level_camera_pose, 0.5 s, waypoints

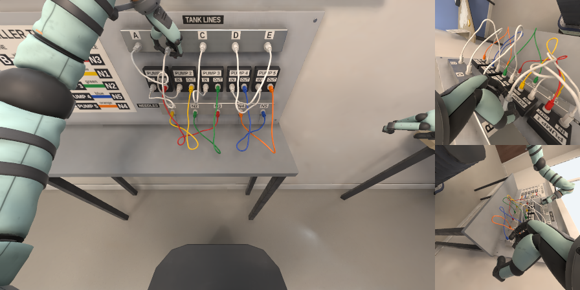R 404 232 223, 12 88 46, -97 -1 26, 26, tips 13 13 91, 13 66 91, 5 37 62. L -147 158 484, -33 82 47, -93 -38 0, 3, tips 17 -28 90, 17 -48 91, 5 -38 53. Base. Head 0 43. Camera 1364, 0 77 64, 100 0 0
R601558306512588546403499526026t500500500i500500500m500500500 L463540371467582547407462500003t500500500i500500500m500500500 B500500500 E500500

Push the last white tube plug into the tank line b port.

Rt500499501 L464539373467582547407462500000t501488495i501513492m500500501
